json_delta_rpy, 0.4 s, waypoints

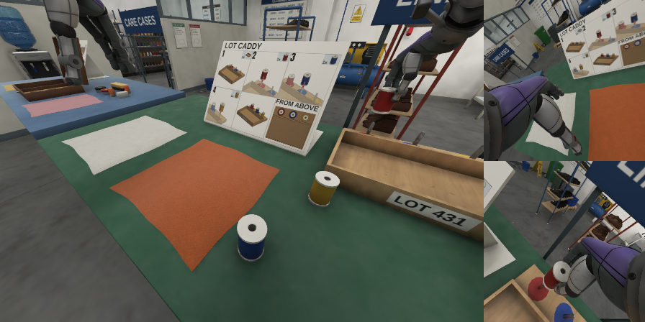R 713 -355 154, 0 0 -100, 97 -25 0, 31, tips 15 21 124, 21 70 126, 4 63 125, -12 61 122. L 521 258 229, 0 0 -100, -100 0 0, 96, tips 15 12 123, 21 -106 124, 4 -106 125, -13 -107 122. Base. Camera 234 7 269, 80 6 -60, 8 -100 0

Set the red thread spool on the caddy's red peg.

{"right": {"position": {"x": -2.0, "y": 0.4, "z": -31.0}, "rotation": {"roll": 1.6, "pitch": -0.5, "yaw": 0.1}, "grip": 0.17, "thumb": {"thumb_x": 1.1, "thumb_y": 11.2, "thumb_z": -2.1}, "index": {"index_x": -0.6, "index_y": -9.3, "index_z": -2.0}, "middle": {"middle_x": 0.2, "middle_y": -1.6, "middle_z": -0.5}, "ring": {"ring_x": 0.0, "ring_y": 0.2, "ring_z": 0.0}}, "left": {"position": {"x": 0.9, "y": 0.4, "z": -0.7}, "rotation": {"roll": 0.0, "pitch": 0.1, "yaw": 0.0}}, "base": {"forward": 0.4, "left": 0.1, "turn_left": 0.0}}
